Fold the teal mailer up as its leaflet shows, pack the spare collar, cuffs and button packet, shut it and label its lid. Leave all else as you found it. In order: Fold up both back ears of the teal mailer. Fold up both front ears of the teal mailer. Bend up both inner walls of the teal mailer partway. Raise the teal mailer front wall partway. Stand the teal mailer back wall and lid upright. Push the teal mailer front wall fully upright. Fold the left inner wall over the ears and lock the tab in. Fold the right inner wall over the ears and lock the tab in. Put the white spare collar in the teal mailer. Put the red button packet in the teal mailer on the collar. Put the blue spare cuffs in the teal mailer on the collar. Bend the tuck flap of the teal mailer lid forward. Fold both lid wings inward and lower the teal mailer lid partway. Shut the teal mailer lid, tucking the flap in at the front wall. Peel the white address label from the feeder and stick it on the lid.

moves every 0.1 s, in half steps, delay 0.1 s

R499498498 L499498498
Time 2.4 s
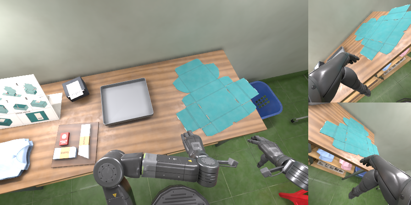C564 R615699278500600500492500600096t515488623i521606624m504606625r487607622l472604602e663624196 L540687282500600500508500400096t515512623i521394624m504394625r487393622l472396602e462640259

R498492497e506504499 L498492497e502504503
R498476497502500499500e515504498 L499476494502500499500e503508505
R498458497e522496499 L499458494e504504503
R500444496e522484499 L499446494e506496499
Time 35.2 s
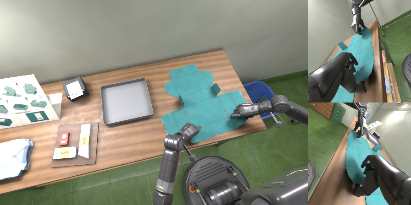C564 R615723330479598500402479501029t516516607i516577607m506544575r491540566l479539560e716694298 L549723307516598513424521438029t516484607i516422608m506457575r490460566l479461559e503697215

R467452486 L534452511
R460458486 L540458514e512512537
R452468484499500503500 L547468515503500498500
R446478482501500506500 L554480518504500495500t500500499
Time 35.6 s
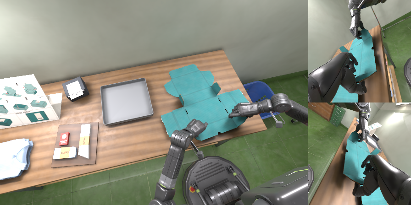C564 R607715327479598500402479501029t516516607i516577607m506544575r491540566l479539560e710695302 L557715310516598514424521438030t516484607i516422608m506457575r490460566l479461559e505699222

R448492481500500509500t500500499 L553492516505500493500
R447502479499500514500 L554502518508500489500
R450518480499500519500e472538475 L554516515510498485500t503495497
R461534483501502518500t503506496 L544534512510498485500t504494497
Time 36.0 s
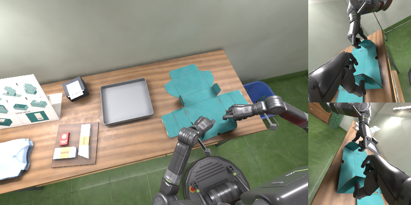C564 R598714324473596500404473501031t515514608i516577607m506544575r490541567l479539560e704699303 L566714313521596517425527440032t514486608i516422608m506457575r490459567l479461559e508702225

R479548491 L524548505507498492500t502497498
R491552496t501501499 L508552502t501499499
R497544499500500500500 L502544499
R500524500t500498500 L500524500t500502500
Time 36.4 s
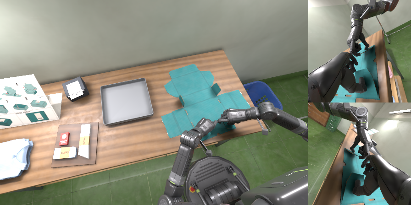C564 R594724322467594501406467501027t517519606i516577607m506544575r491540566l479539560e702705296 L571724314525594521427533440027t517481606i516422608m506457575r490460566l479461559e514707222

R504486503 L497486499498500501500
R509444504501500497500 L490444499497500504500t500503500
R527428512500500491500t500498500 L470428492495500507500
R555444520498500480500 L445444483489500513500t499502500
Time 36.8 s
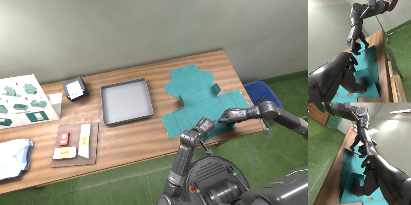C564 R596717323469595501405469501028t516517606i516577607m506544575r491540566l479539560e703702300 L568717313523595520426530440029t517483606i516422608m506457575r490460566l479461559e511704224

R565464537499500473500 L425464489484500521500t499501500
R555470561499500470500t500499500 L421470515482500524500
R538470584500498472500 L419470543483502523500
R527470600502496478500 L416470563487504517500
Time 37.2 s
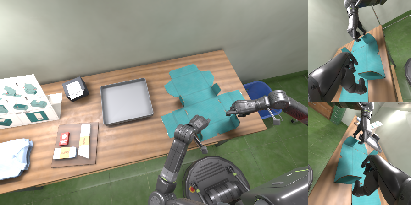C564 R607711332485599501401485501029t516516607i516577607m506544575r491540566l479539560e706695307 L555711313511599510423515437029t516484607i516422608m506457575r490460566l479461559e504698228

R537482598505490488500 L411482557495510512500
R563498586509482495500 L397498533503516510500
R583516575512478498500 L389516507509522508500
R589530564513478502500 L388530497513522507500
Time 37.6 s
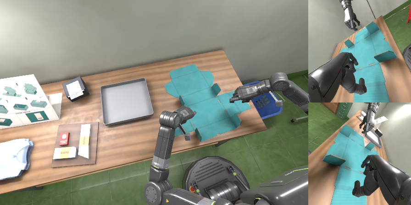C564 R618710353493600505401493490029t516516607i516577607m506544575r491540566l479539560e706686314 L532710323503600508417507445029t516484607i516422608m506457575r490460566l479461559e499689237

R584552558511478508500 L399552495514522501500
R571578549511480515500 L415578495518520495500
R550576532508486514500 L441576494515516494500
R526544513505492509500 L472544495
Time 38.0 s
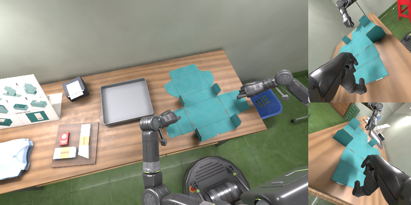C564 R632723363484598509404487477029t516516607i516577607m506544575r491540566l479539560e711688309 L515723322507598517410513458029t516484607i516422608m506457575r490460566l479461559e499690232

hold
hold
hold
hold
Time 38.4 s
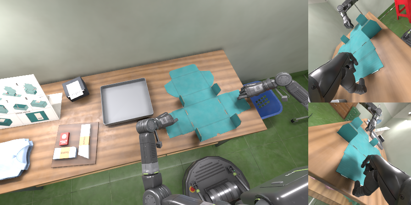C564 R633724363483598510404486476029t516516607i516577607m506544575r491540566l479539560e711688309 L514724322506598518410514459029t516484607i516422608m506457575r490460566l479461559e499691231

hold
hold
L501496497
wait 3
R503516501 L506516499
R502530503 L509530500
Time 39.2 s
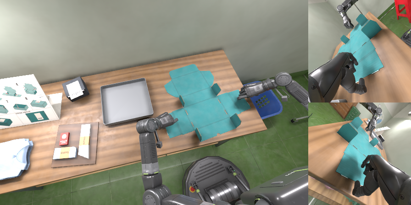C564 R633724363483598510404486476029t516516607i516577607m506544575r491540566l479539560e711688309 L514724322506598519410514459029t516484607i516422608m506457575r490460566l479461559e499691231

R497528499500498500500 L513528499500498500500
R489508497 L515508503
R485500494 L515500503
R484500493 L515500503
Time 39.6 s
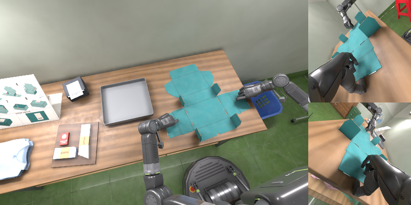C564 R632728364483598510404486475029t516516607i516577607m506544575r491540566l479539560e709690308 L517728322506598519410514458029t516484607i516422608m506457575r490460566l479461559e500693231

R490500494t499500500 L511500503
L508500502
hold
Rt500502499
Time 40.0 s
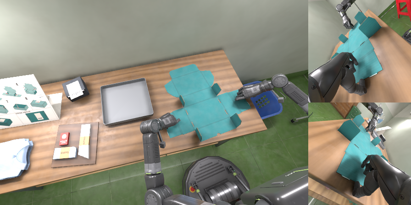C564 R631728363483598510404486475031t516514607i516577607m506544575r491540566l479539560e709690309 L518728323506598519410513458031t516486607i516422608m506457575r490460566l479461559e500693231

Rt500503499
R493490495 L507490501t501497499
R490470494 L510470501
R483450494t500504499 L516450505
R475444489 L525442507t500496498
R466446485t500505498 L535446510
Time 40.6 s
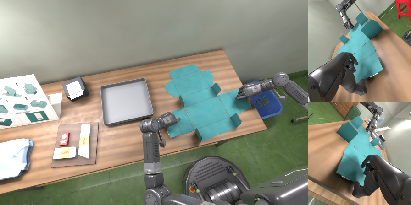C564 R630722363484598510404487475032t516514608i516577607m506544575r491540566l479539560e709688310 L519722323505598519410513458032t517486608i516422608m506457575r490460566l479461559e499691232

R460454481t500506497 L542454513t499495498
R476468490497500504500 L525470507502502495500
R518492504497500506500t501505498 L483492494502502492500t500495498
R547522515496500509500 L452522484504500491500
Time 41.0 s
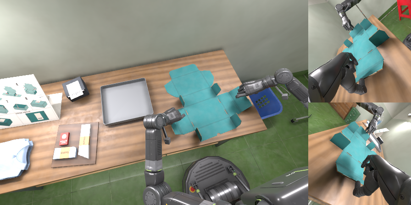C564 R626714361482598510404485475027t515519606i516577607m506544575r491540566l479539560e709687312 L523714324507598519410514459028t516483606i516422608m506457575r490460566l479461559e499690234

R554546518497500511500t500498500 L445546480506498490500t500501500
R534560508499500510500t500497501 L468560484t500503501
R512554500t500497501 L490552494503500496500
R487536493t500498501 L514534504
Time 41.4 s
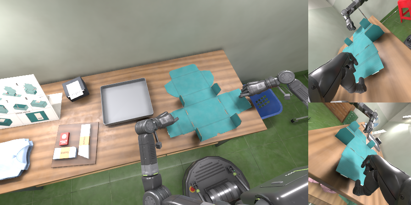C564 R634723364476597508406479475028t516518606i516577607m506544575r491540566l479539560e711690307 L515723321512597522411521459028t516483606i516422608m506457575r490460566l479461559e500692230

R468516488 L533518509
R457490485501500497500 L542492513499500503500
R457462485502500495500 L543462515498500505500
R463440487502500492500 L540440514497500506500
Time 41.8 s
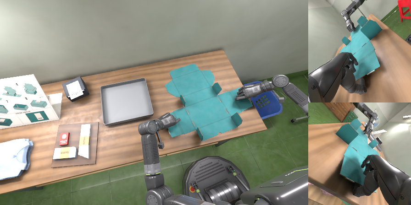C564 R628726362477597508405480475029t516516607i516577607m506544575r491540566l479539560e708691309 L521726324512597521411520459029t516484607i516422608m506457575r490460566l479461559e501693232

R467430486 L535430510
R466428485 L534428508
R462430482 L540428510
R455436482 L547436515
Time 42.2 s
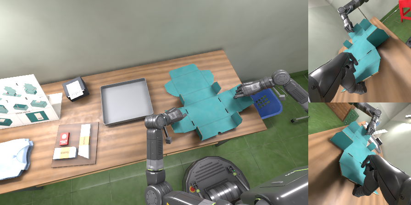C564 R621713360480598509405483475029t516516607i516577607m506544575r491540566l479539560e706688313 L528712326509598520411517459030t516484607i516422608m506457575r490460566l479461559e500690237

R448440481 L554440518
R442446478t500500499 L559448519
R438454475 L564456519
R432464474 L569464521
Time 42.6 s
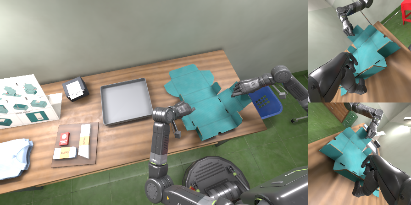C564 R611702356480598509405483475029t516516607i516577607m506544575r491540566l479539560e698686319 L538702330509598520411517459030t516484607i516422608m506457575r490460566l479461559e502689245

R430474473 L570472522
R427484472 L573482523
R427490472 L576490524t499500500
R459494484 L542494513501500502500
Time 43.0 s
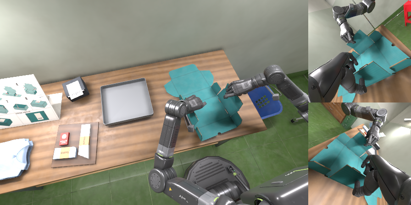C564 R598697351480598509405483475029t516516607i516577607m506544575r491540566l479539560e691687322 L550697334509598520411517459030t516484607i516422608m506457575r490460566l479461559e505689252

R521494504503500496500 L482492492500500504500
R573484523502500495500 L428486474498500505500
R595474529 L407476465
R591458531 L409460464
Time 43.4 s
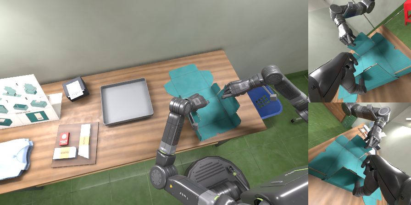C564 R601695352482598510404485475029t516516607i516577607m506544575r491540566l479539560e694684322 L547695333507598519410514459030t515484607i516422608m506457575r490460566l479461559e503686250

R582440527 L419440470t501500500
R559442519 L440440479
R531466510 L470464487
R510490501
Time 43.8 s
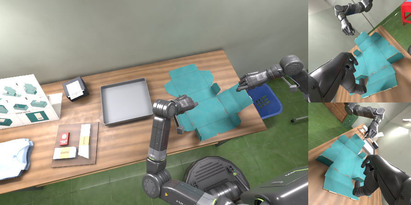C564 R616686358482598510404485475029t516516607i516577607m506544575r491540566l479539560e700679323 L533685328507598519410515459030t516484607i516422608m506457575r490460566l479461559e497681247

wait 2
L502498499
hold
Lt500500501i500499502
Lt501504508i500493510m499499511
Lt502513515i502483516m499488532
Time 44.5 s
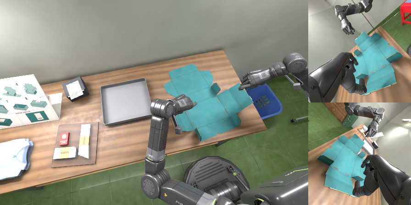C564 R616685358483598509404485475029t516516607i516577607m506544575r491540566l479539560e700679323 L533685328507598519410514459030t516484608i516421609m506457575r490460566l479461559e497681247

Lt498522515i504477513m499459547
Lt498523508i506481506m501445539
Lt499515502i504493501m501450518
Lt500506500i504497500m501472503
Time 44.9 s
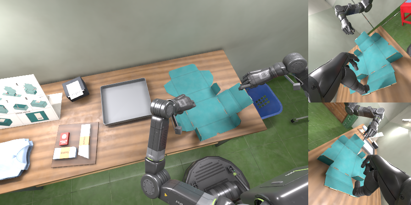C564 R616685358483598509404485475029t516516607i516577607m506544575r491540566l479539560e700679323 L533685328507598519410514459088t515508624i520396624m505413626r490460566l479461559e497681247

Lt500503500m501488499
hold
hold
R499506466497504495500t501505499i500495500 L543504519491500505500t500494502i500508501m500506500
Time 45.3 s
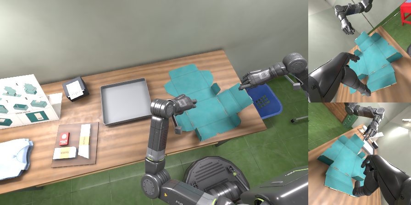C564 R616685358483598509404485475029t516516607i516577607m506544575r491540566l479539560e700679323 L533685328507598519410514459096t515513623i523394624m507394625r490460566l479461559e497681247

R498516432493506488500t501509500i500493500 L586512539483500507500t500488502i500512501m500512500
R498522411491506484500t500506499i500494499m500500498r499500499l500500499 L616516551477500508500t499485501i500512500m500512500
R499522413491506484500t500499500i500499500m500500499r499500500l499500500 L613522549479500507500i500511500m500512500
R496526412489506485500t501500500i500496500l499500500 L602542543483500507500t500492499i500505500m500510500
